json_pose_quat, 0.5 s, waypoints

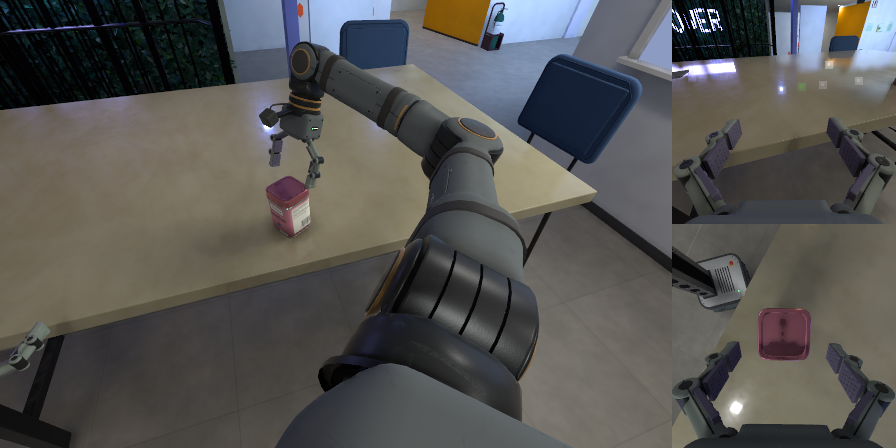R 439 -530 140, 9 33 -94, 96 -27 0, 106. L 684 -44 68, 50 -86 -14, -87 -50 0, 106. Camera 92 -75 550, 33 -63 -70, -89 -46 0
{"right": {"position": [0.439, -0.530, 0.140], "rotation": [0.105, -0.784, -0.595, -0.140], "gripper": 0.106}, "left": {"position": [0.684, -0.044, 0.068], "rotation": [0.326, 0.653, -0.378, 0.570], "gripper": 0.106}}

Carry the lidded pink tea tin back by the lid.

{"right": {"position": [0.435, -0.540, 0.169], "rotation": [0.106, -0.786, -0.593, -0.137]}, "left": {"position": [0.683, -0.043, 0.068], "rotation": [0.330, 0.653, -0.379, 0.566]}}
